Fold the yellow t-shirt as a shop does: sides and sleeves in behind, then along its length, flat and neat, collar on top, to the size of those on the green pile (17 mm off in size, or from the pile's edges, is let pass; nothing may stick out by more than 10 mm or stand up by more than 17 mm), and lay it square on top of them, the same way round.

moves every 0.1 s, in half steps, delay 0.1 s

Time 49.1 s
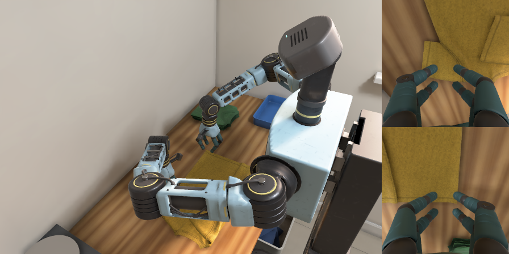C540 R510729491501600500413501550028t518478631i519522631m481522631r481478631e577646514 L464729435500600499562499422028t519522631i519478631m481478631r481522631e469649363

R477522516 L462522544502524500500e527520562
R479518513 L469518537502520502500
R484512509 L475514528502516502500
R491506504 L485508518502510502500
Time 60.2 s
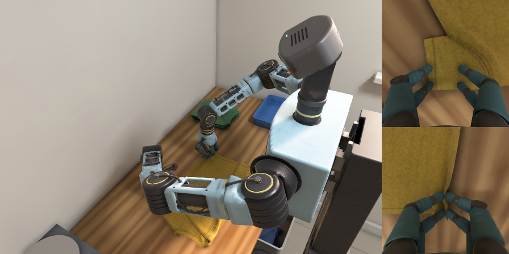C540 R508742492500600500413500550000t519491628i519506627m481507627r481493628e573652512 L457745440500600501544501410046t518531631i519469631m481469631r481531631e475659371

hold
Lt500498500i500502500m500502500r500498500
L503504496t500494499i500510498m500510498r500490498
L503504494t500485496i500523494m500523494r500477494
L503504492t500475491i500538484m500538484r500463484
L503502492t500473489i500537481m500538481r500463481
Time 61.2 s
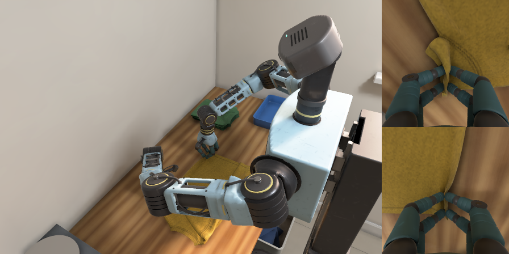C540 R508742492500600500413500550000t519491628i519506627m481507627r481493628e573652512 L457745438500600501544500410001t519511627i519494625m481492626r481509626e475659370

L503506492t500508503i500488505m500490504r500509504
L503506492t500508503i500488505m500490504r500510504
L504506491t500509503i500488504m500489504r500511504
L504506491t500505503i500493504m500495503r500507504
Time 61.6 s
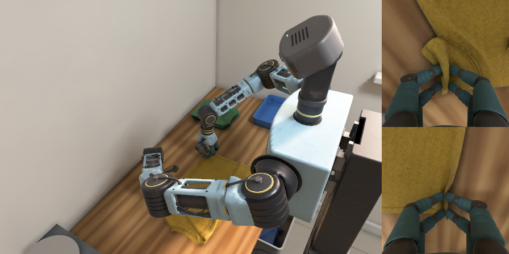C540 R508742492500600500413500550000t519491628i519506627m481507627r481493628e573652512 L458745438500600501544501410012t518515629i519487629m481485629r481513629e474659369

L504506491t500498500i500505499m500506498r500495499
L504506491t500487495i500521491m500522490r500480491
L504506491t500476488i500536478m500537478r500465479
L504504491t500474484i500537472m500538472r500463472
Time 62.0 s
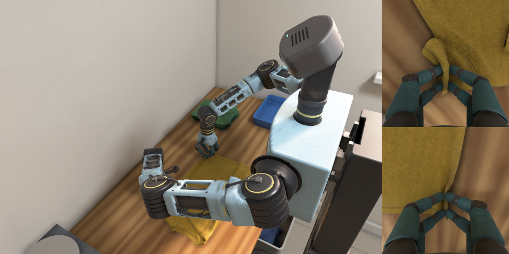C540 R508742492500600500413500550000t519491628i519506627m481507627r481493628e573652512 L458745437500600501544500410001t519511628i519493627m481491628r481508628e474659368

L504502491t500476486
L504502491
L504504491
L504504491
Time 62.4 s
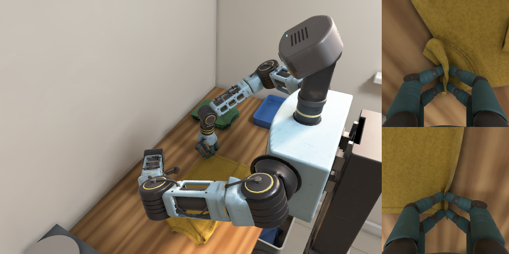C540 R508742492500600500413500550000t519491628i519506627m481507627r481493628e573652512 L459745436500600501544501410000t519510628i519493627m481491628r481508627e473659367

L504504491i500534473
L504504491
hold
hold
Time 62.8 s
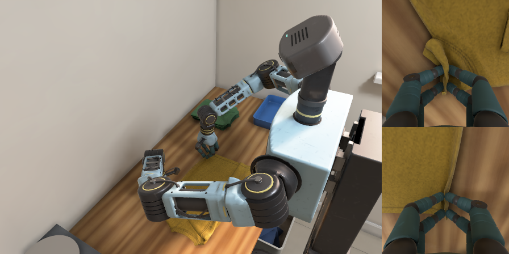C540 R508742492500600500413500550000t519491628i519506627m481507627r481493628e573652512 L459745435500600501544501410000t519510628i519493627m481491628r481508627e473659366

hold
L503506494
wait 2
R502496498 L505496495497496504500
R503494496 L507484493494492509500
R505492497 L511474494492490513500
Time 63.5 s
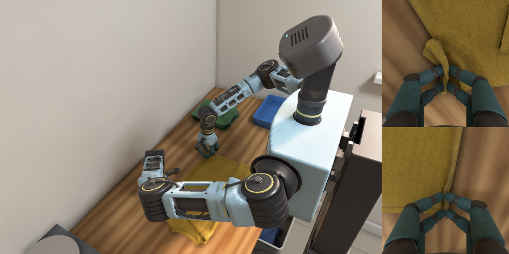C540 R508742492500600500413500550000t519491628i519506627m481507627r481493628e573652512 L459745434499600500545500411000t519510628i519493627m481491628r481508628e473659366

R505490495 L514468492491488515500
R507490493 L516466493489486516500
R507490493 L516466491489484518500m500536472
R507490493 L518468491489484518500
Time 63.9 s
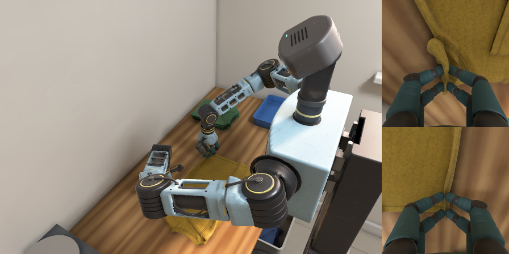C540 R509740492500600500413500550000t519491628i519506627m481507627r481493628e574652512 L461740433490599494552500414000t519510628i519493627m481491628r481508628e472656366

R509490494 L520468489491484517500
R512490492502500502500 L523468488491482515500
R514490490 L525470484494480513500
R514490488503500505500 L528472483494478513500
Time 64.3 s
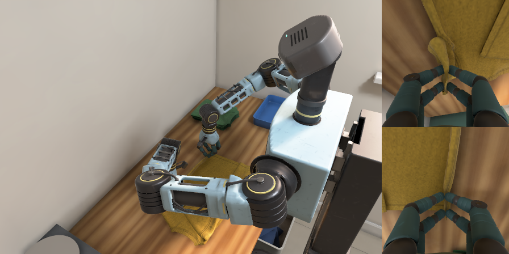C540 R510739491499600500413499550000t519491628i519506627m481507627r481493628e576651513 L464735432482597487560501420000t518510628i519493627m481491628r481508628e472653367

R516488491 L530474481494476513500
R516490489503500505500 L530478479496476513500r500464472e499486506
R516492489503502505500 L532482479498476512500
R516494489505502507500 L535484478500476512500
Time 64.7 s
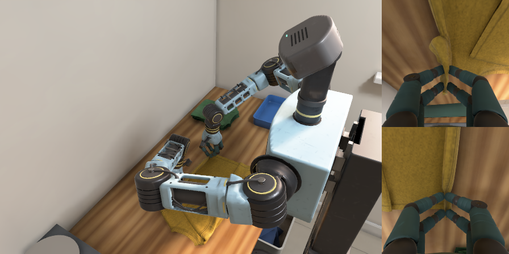C540 R513737489497600502413496550000t519491628i519506627m481508627r481493628e578650514 L469731429476595481570504429000t518510628i519493627m481492628r481508628e471651368

R516494489504502509500 L536488478500476510500
R517494487504502511500 L537490476502476511500
R519496487506502511500 L537494476504476511500
R519498487506502511500 L535496476506476511500
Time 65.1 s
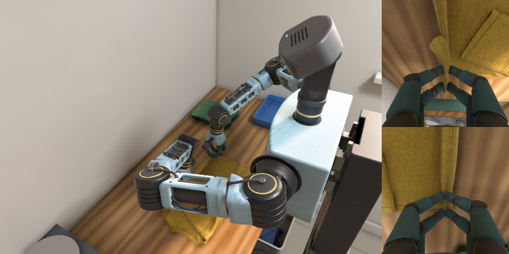C540 R515736488491600505414490551000t519491628i519506627m481508627r481493628e582650515 L475728425473594479579509439000t518510628i519494627m481492628r481508628e471650368

R519500487506500511500 L535502476506474509500
R519504485506500511500 L535506476508474510500
R519504485508500512500 L537508476510474510500
R519506487508500512500 L535510476510474510500
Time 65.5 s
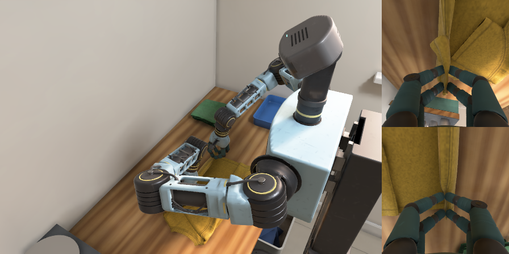C540 R518737486485598509416483551000t519491628i519506627m481508627r481493628e586650515 L481729421470593478586517452000t518510628i519493627m481492628r481508628e471651367

R519506487508500514500 L535512478512476510500
R518506489508502514500 L532516479515478509500e501512492
R516508489508502514500m500465473 L530518481517478509500
R514508488506502513500 L526522480517480509500
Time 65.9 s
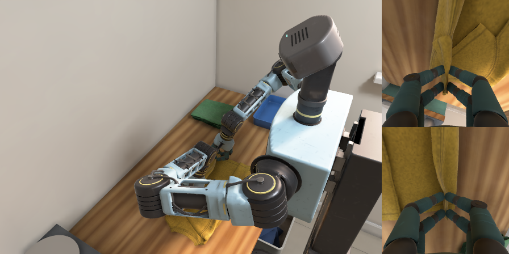C540 R521738484477597513417474550000t519491628i519507627m481508627r481493628e590651515 L486731418467593481591525466000t518510628i519493627m481492628r481508628e471654365

R514510488506502513500 L526522480517480509500
R512508490506502511500 L524522482519482509500
R512508490506502511500 L521522486521484510500
R510508492506500509500 L519520487521486508500
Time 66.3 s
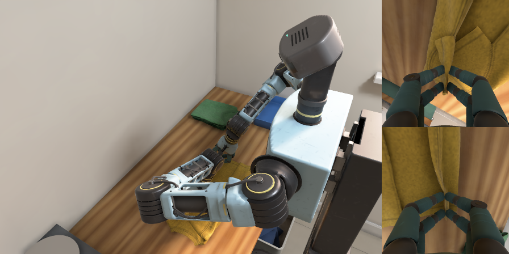C540 R523740483471594517420466550000t519491628i519507627m481507628r481493628e592652515 L490735415464592487592533480000t518510628i519493627m481492628r481508628e471657363

R509510494504500509500 L517520487521486508500
R507508493505500507500 L514520488519486508500
R507508493503500507500 L514518488519488508500
R507508493503500507500 L512518490517488507500
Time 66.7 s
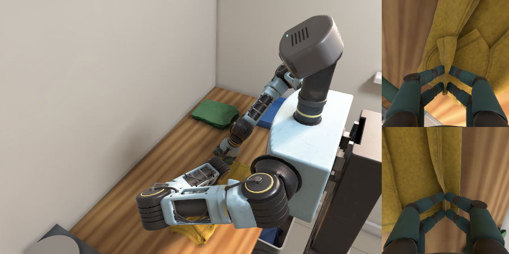C540 R524741482466592520422461549000t519491628i519507627m481507628r481493628e594654515 L493739414461592495592539492000t518510628i519493627m481492628r481508628e472660360

R505506495503500507500 L510516492515490505500
R505504497 L507510495
hold
hold
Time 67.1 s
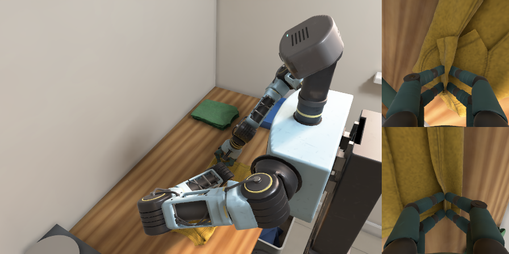C540 R525742482463591521423458548000t519492628i519507627m481507628r481493628e595655514 L494741413458591500591542499000t518510628i519493627m481492628r481508628e473663358

L500500498502500500500
hold
hold
hold
hold
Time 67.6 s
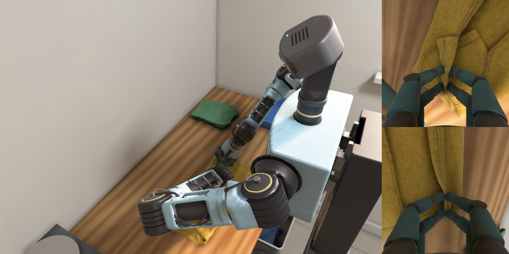C540 R525742482463591521423458548000t519492628i519507627m481507628r481493628e595655514 L494741413458591500591542500000t518510628i519493627m481492628r481508628e473663358

hold
L500500498
hold
hold
L500500498
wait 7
R503498496i500467474r500535473 Li500534474m500535473r500465473
Rt500516491i500476484m500475483r500526483 L502498498t501484492i500524484m500526483r500474483
R505498495t500499500i500497498m500496498r500504498 L504498499t501500500i500503498m500505498r500496498
R507496495t500487503i500514503m500513503r500486503 L506496499t501512503i500486503m500487503r500513503
R507496495t500485503i500518504m500517503r500483503 L509496497t500514503i500482504m500484503r500516503e500496510
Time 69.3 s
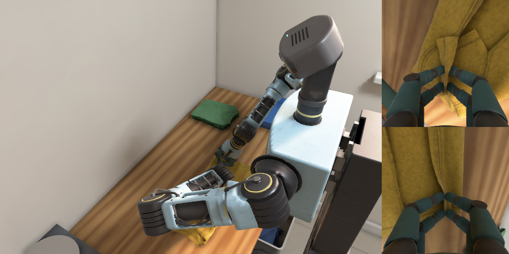C540 R525742481463591521423458548000t519491628i519507627m481508628r481493628e595655514 L494741413458591500591542500001t518510628i519493627m481491628r481508628e473663358

R507494495t500486503i500518504m500518503r500482503e498494502 L509496497t500514503i500481504m500482503r500517503
R507494493t500494501i500509502m500509502r500491502 L509494497t500505501i500491502m500491502r500509502
R507494493m500503501r500497501 L509494497m500498500r500502500
R509494494t500501500 L511494498i500501500m500501500r500499500
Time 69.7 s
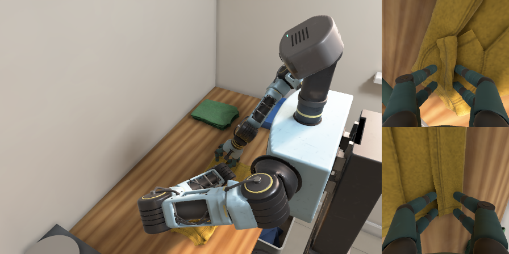C540 R526742481463591521423458548031t519476631i519523631m481524631r481476631e595654515 L496741413458591500591542500032t519525631i519476631m481476631r481524631e473662359

R509494494m500499500r500501500 L511494498t500496499i500506499m500506499r500494499
R509492494 L513494498t500499500i500501500m500501500r500499500
R509492494 L513492498
R509492494 L513492498
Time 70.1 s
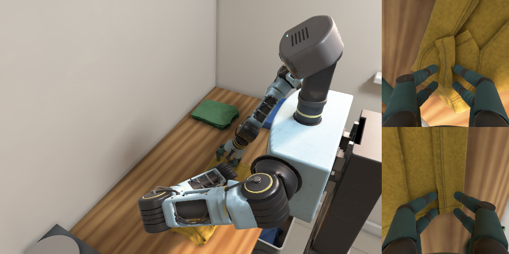C540 R528741480463591521423458548030t519477631i519523631m481524631r481476631e596654515 L497740413458591500591542500027t519522631i519479631m481479631r481521631e473662360

R509492494 L513492498
R509490494 L514492499
R509490494 L514490499
R507490493 L514490499
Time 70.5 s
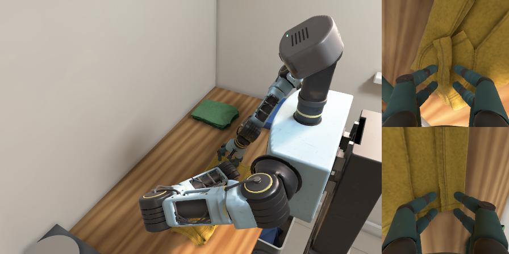C540 R529739479463591521423458548030t519477631i519523631m481524631r481476631e597654515 L499738413458591500591542500029t519523631i519478631m481477631r481522631e473663360

R507490493 L515490497
R507488493 L514490499
R507490495 L514490499
R507492497
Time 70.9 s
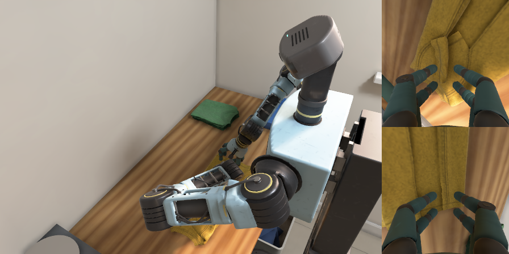C540 R530738478463591521423458548030t519477631i519523631m481523631r481476631e598653515 L502737413458591500591542500029t519523631i519478631m481477631r481522631e474663361

hold
L502498498
hold
hold
L493494503499500492500t500508500i500492500m500492500r500508500
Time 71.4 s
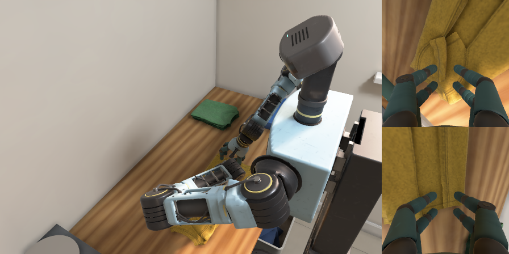C540 R531737478463591521423458548030t519477631i519523631m481523631r481476631e599653515 L503736413458591500591542500029t519523631i519478631m481477631r481522631e474663362

L486492508499498484500
L480490511500498476500
L477490512501498472500
L477490512501500470500
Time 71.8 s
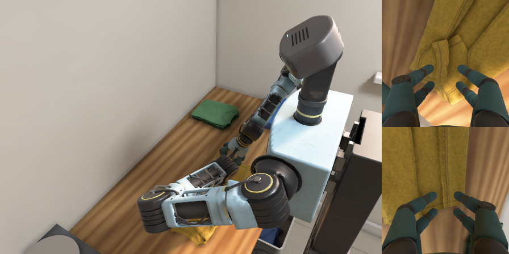C540 R531737478463591521423458548030t519477631i519523631m481523631r481476631e599653515 L501735415467594500594533500044t519530631i519470631m481470631r481530631e472662359

L477492514500500467500
L477492514500500465500
L477494512501498464500e491484470
L480494511501498462500
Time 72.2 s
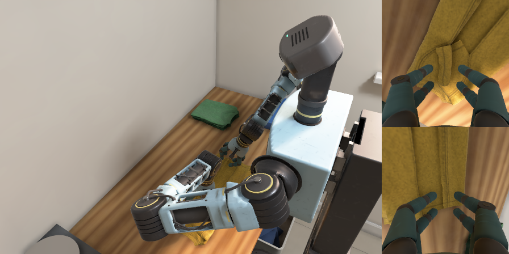C540 R531737478463591521423458548030t519477631i519523631m481523631r481476631e599653515 L497734417486599499599514500045t519531631i519470631m481470631r481530631e471659353

L482496509503498462500
L486496508503498462500
L491498504503498464500
L493500503501500472500
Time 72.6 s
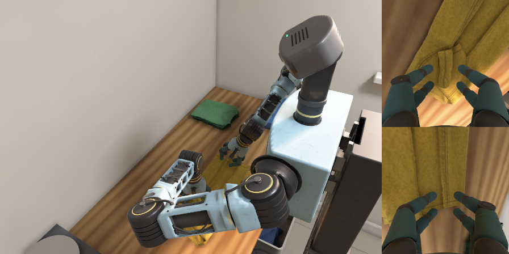C540 R531737478463591521423458548030t519477631i519523631m481523631r481476631e599653515 L495733419509600500600491502045t519531631i519470631m481469631r481530631e470658349

L498504502500500480500
L500512500
L502518498
L502522498
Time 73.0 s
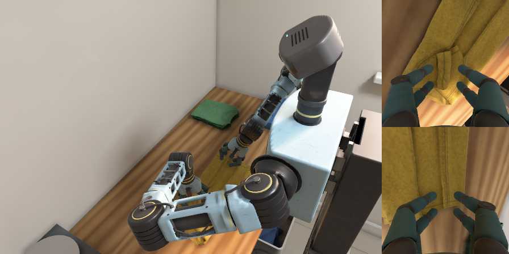C540 R531737478463591521423458548030t519477631i519523631m481523631r481476631e599653515 L495734420520598500598480502045t519531631i519470631m481469631r481530631e470659347

L502526498
L503528496
L505526497
L509518497
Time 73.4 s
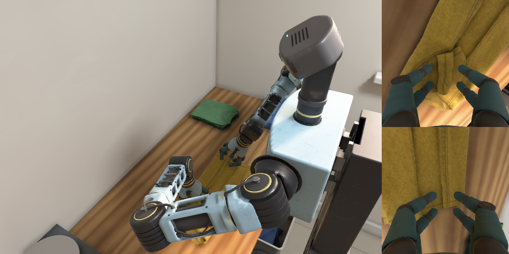C540 R531737478463591521423458548030t519477631i519523631m481523631r481476631e599653515 L495739419520598500598480502045t519531631i519470631m481469631r481530631e471661348

L514508499
L518502499
L521500498
L521500498
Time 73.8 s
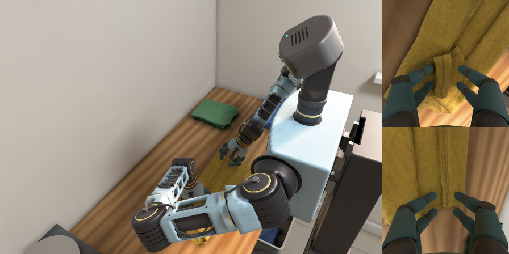C540 R531737478463591521423458548030t519477631i519523631m481523631r481476631e599653515 L497740420520598500598480502045t519531631i519470631m481469631r481530631e471662348

L521498498
L521498498
L521496498
L523494498
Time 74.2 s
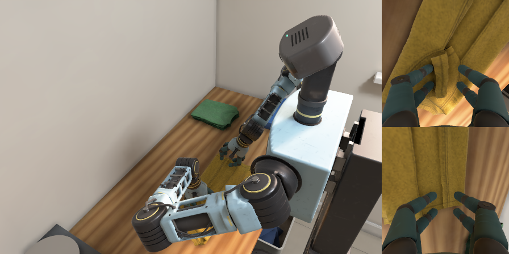C540 R531737478463591521423458548030t519477631i519523631m481523631r481476631e599653515 L500740419520598500598480502045t519531631i519470631m481469631r481530631e472663349

L522492500
L522492500e499496506
L524494500e499496506
L525494498e499498506
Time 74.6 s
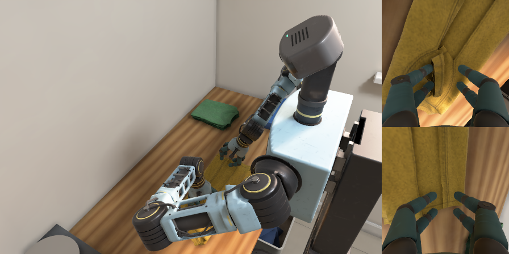C540 R531737478463591521423458548030t519477631i519523631m481523631r481476631e599653515 L504739419520598500598480502045t519531631i519470631m481469631r481530631e472663349

L525496498e501502506
L525496498e501504504
L525496498e501502506
L523494498
